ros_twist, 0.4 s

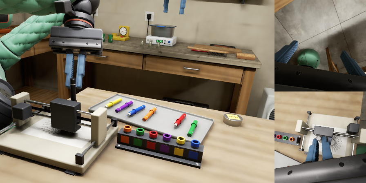R 226 -559 125, -27 -48 -83, -88 48 0, 10. L 900 -73 270, 0 0 -100, 0 -100 0, 110. Camera 59 -1056 297, 53 78 -34, 84 -54 7

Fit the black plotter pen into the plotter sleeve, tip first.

right_twist: {linear: {x: 0.001, y: 0.000, z: -0.023}, angular: {x: 0.00, y: 0.00, z: 0.00}}
right_gripper: {position: 0.000}
left_twist: {linear: {x: 0.000, y: 0.000, z: 0.000}, angular: {x: 0.00, y: 0.00, z: 0.00}}
left_gripper: {position: 0.110}
